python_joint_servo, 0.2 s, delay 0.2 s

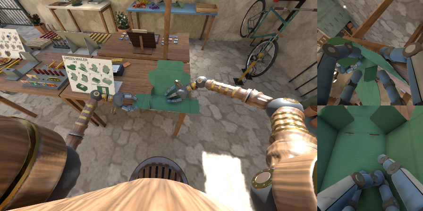R joints 46 73 -107 92 120 -44 66, 672 -18 840, -5 77 -64, 73 -41 -55, 0, tips 0 22 162, 32 5 190, -1 28 188, -27 3 187. L joints 91 37 -89 103 95 -79 -72, 585 248 831, 19 -85 -49, -10 48 -87, 60, tips 0 40 179, 39 0 179, 0 -40 179, -40 0 179. Torso joints 307. Base. Camera 102 8 1541, 56 6 -83, 10 -99 0
right.servo_j([0.799, 1.271, -1.859, 1.599, 2.095, -0.773, 1.155])
right.gripper.move(0.000)
right.move_thumb(0.000, 0.022, 0.162)
right.move_index(0.032, 0.005, 0.190)
right.move_middle(-0.001, 0.028, 0.188)
right.move_ring(-0.027, 0.003, 0.187)
left.servo_j([1.580, 0.642, -1.557, 1.789, 1.654, -1.379, -1.249])
left.gripper.move(0.060)
left.move_thumb(0.000, 0.040, 0.179)
left.move_index(0.039, 0.000, 0.179)
left.move_middle(0.000, -0.040, 0.179)
left.move_ring(-0.040, 0.000, 0.179)
torso.move(0.307)
base.move(0.000, 0.000, 0.000)

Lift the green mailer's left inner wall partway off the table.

right.servo_j([0.789, 1.260, -1.873, 1.582, 2.081, -0.769, 1.146])
right.gripper.move(0.001)
right.move_thumb(0.000, 0.023, 0.160)
right.move_middle(-0.009, 0.044, 0.191)
right.move_ring(-0.066, 0.031, 0.189)
left.servo_j([1.510, 0.657, -1.459, 1.772, 1.834, -1.441, -1.269])
left.gripper.move(0.065)
left.move_thumb(0.000, 0.043, 0.179)
left.move_index(0.043, 0.000, 0.179)
left.move_middle(0.000, -0.043, 0.179)
left.move_ring(-0.043, 0.000, 0.179)
